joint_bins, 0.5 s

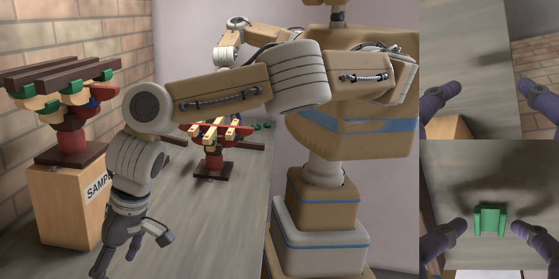R joints 109 51 -125 130 -66 10 -88, 233 -299 27, -26 8 -96, -31 -95 0, 45, tips 0 -31 146, 0 31 147. L joints 104 41 -125 53 -56 26 -6, 543 456 63, 24 -11 -97, 43 90 0, 58, tips 0 38 146, 0 -37 146. Torso joints 431. Base. Camera 402 909 487, -4 -93 -37, -100 4 1

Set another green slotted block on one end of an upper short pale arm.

128 128 126 128 130 126 127 59 128 133 128 128 122 128 129 128 128 128 127 128 128 119 128 128 128 128 128 128 127 128 128 128
